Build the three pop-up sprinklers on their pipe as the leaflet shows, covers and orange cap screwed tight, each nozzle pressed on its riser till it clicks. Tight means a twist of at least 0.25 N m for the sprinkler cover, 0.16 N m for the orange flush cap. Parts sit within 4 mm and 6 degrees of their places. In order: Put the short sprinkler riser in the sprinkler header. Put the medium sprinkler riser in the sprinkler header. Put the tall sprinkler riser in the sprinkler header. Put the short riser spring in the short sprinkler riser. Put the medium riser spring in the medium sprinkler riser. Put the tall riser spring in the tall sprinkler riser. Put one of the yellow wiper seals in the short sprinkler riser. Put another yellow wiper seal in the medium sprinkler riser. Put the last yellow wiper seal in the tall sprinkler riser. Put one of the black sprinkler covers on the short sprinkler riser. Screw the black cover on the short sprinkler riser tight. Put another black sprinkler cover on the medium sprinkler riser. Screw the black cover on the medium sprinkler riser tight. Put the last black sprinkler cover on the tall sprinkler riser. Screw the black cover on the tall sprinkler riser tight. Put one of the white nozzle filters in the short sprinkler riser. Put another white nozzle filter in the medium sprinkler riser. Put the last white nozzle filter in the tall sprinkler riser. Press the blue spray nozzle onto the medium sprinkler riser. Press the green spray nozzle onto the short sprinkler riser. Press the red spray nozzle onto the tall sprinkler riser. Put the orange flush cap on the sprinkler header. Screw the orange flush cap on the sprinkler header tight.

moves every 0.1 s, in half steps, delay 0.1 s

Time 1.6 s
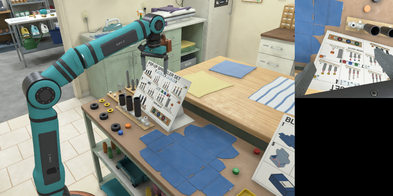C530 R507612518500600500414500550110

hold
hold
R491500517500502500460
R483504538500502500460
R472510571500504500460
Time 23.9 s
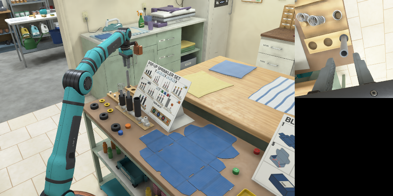C530 R460651635500600500439500580035

hold
R500512498
R500526498
R500536498
R498536496
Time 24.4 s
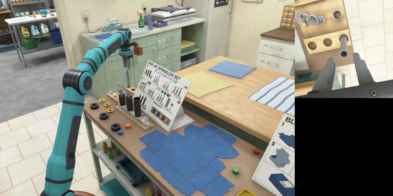C530 R460652636500600500439500580035

R500532496
R500528496
R500524498
R500522498
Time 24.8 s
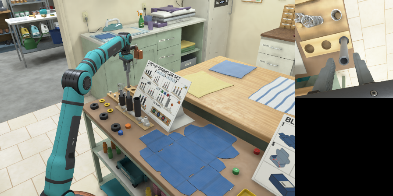C530 R460660635500600500439500580035

R500514498
hold
hold
hold
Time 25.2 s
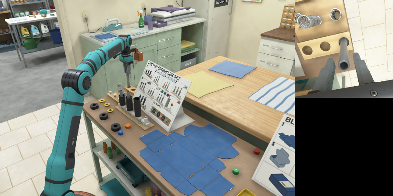C530 R460663636500600500439500580035

R500498498500500500475
hold
hold
hold
R500486498
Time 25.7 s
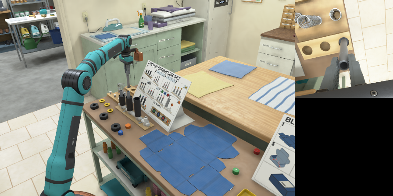C530 R460663636500600500439500580018

R500470498
R500444496
R501420492
R502398482
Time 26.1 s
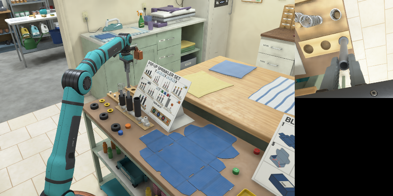C530 R460659636500600500439500580018

R505386467
R509386445
R516394424
R520408406
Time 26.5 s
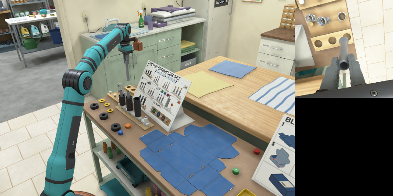C530 R461641631500600500439500580018

R521422394
R520434386
R522444380
R526454377
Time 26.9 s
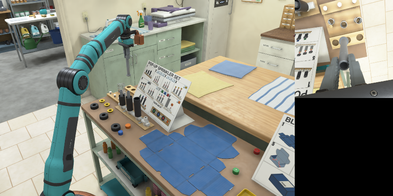C530 R464628616500600500439500579018

R526462375
R525466373
R523470372
R523476372
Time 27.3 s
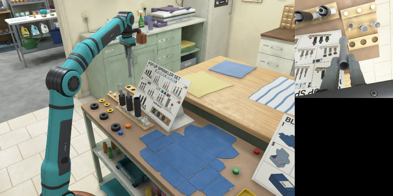C530 R469619592499600500439499580018

R523480370
R525486369
R523488370
R523496372
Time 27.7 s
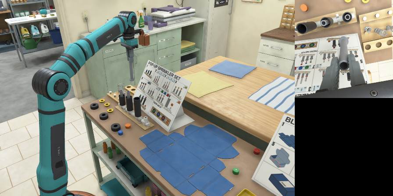C530 R474616569499600500439499580018

R523500372
R524512376
R522524384
R516536408
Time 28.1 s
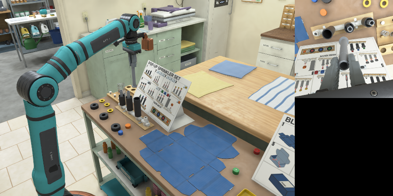C530 R478616546499600500439499580018

R509540441
R504532474
R499518492
hold
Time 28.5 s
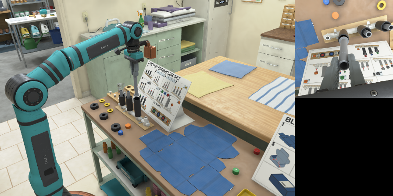C530 R481623534500600500439500580018

R496498498
hold
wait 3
R496498500
hold
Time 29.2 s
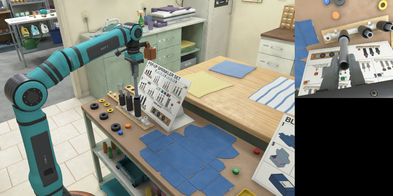C530 R481624534500600500439500580018

hold
hold
R498506498
R498516498
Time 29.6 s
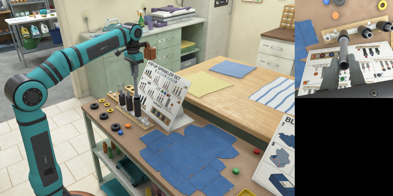C530 R481624534500600500439500580018

R498520498
R498520498
R498528498
R498542498
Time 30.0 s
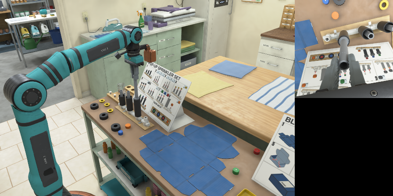C530 R481628534500600500439500580018

R498560500
R498570500
R498576500
R498576498
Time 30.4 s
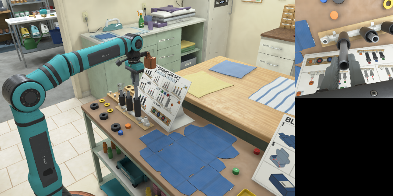C530 R481639534500600500439500580018

R498570498
R498560498
R498544498
R498528498
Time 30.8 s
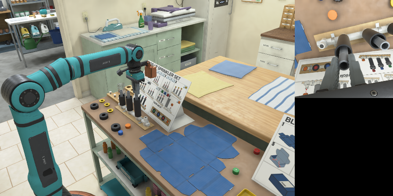C530 R481652534500600500439500580018

R498514498
hold
hold
hold
R498498500500500500524
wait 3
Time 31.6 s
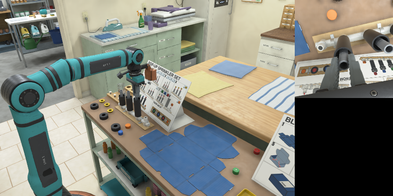C530 R481655534500600500439500580018

hold
hold
hold
hold
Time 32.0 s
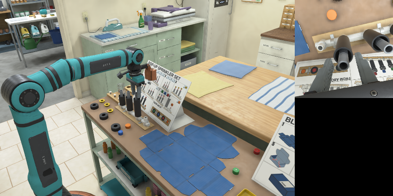C530 R481655534500600500439500580042

R498488498
R498474498
R498456502
R495442508
R487442533500498500500
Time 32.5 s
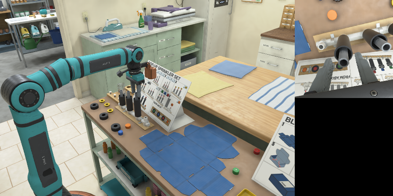C530 R480651534500600500439500580042

R472454567500496500500
R462476598500494500500
R455496614500492500500
R456514616500490500500
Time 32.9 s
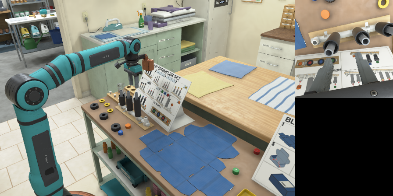C530 R477643544500600500438500578042

R454522616502490500500
R455532614502490500500
R455536612502490500500
R457546610500490500500
